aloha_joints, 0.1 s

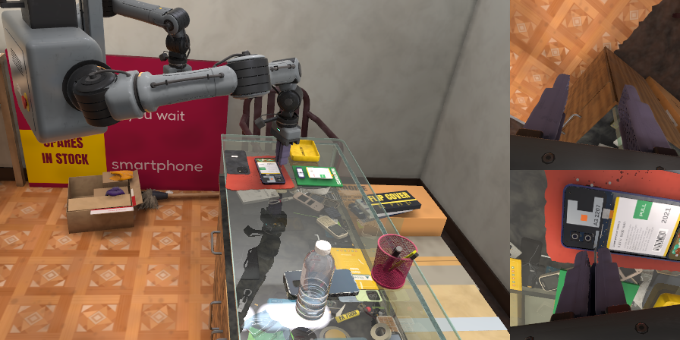R joints 107 32 -118 77 -75 18 140, 582 -270 1031, 0 0 -100, 10 100 0, 9. L joints 107 46 -106 107 -84 10 60, 472 251 1062, 0 0 -100, 100 0 0, 50. Torso joints 461. Base. Camera -260 -1246 1723, 52 69 -50, 82 -56 9
[1.872, 0.802, -1.842, 1.871, -1.462, 0.182, 1.052, 0.53, 1.859, 0.563, -2.057, 1.346, -1.305, 0.309, 2.436, 0.10, 0.461, 0.000, 0.000, 0.000]

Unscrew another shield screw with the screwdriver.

[1.872, 0.802, -1.842, 1.870, -1.463, 0.183, 1.052, 0.53, 1.833, 0.562, -2.034, 1.326, -1.313, 0.293, 2.605, 0.00, 0.461, 0.000, 0.000, 0.000]
